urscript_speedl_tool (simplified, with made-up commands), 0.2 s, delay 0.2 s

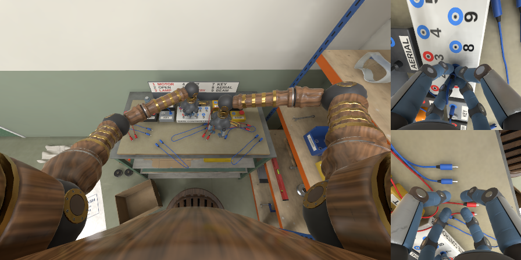R 152 820 466, 0 100 0, -96 0 -27, 35, tips 0 -27 179, 26 0 179, 0 27 179, -27 0 179. L -40 833 625, -7 98 18, 70 17 -69, 3, tips 0 10 178, 17 -2 181, -4 -12 179, -8 -1 176. Base. Head 0 60. Camera 919, 0 87 50, 100 0 0

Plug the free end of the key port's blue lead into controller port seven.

right: speedl(in_tool([0.000, 0.001, 0.002, 0.00, 0.00, 0.00]), a=5)
right: rq_move(210)
right: set_thumb([0.000, 0.000, 0.000])
right: set_index([0.000, 0.000, 0.000])
right: set_middle([0.000, 0.000, 0.000])
right: set_ring([0.000, 0.000, 0.000])
left: speedl(in_tool([0.006, -0.007, -0.028, 0.00, 0.00, 0.00]), a=5)
left: rq_move(255)
left: set_thumb([0.000, 0.000, 0.000])
left: set_index([0.000, 0.000, 0.000])
left: set_middle([0.000, 0.000, 0.000])
left: set_ring([0.000, 0.000, 0.000])
set_base([0.000, 0.000, 0.00])
set_head([0.00, 0.00])
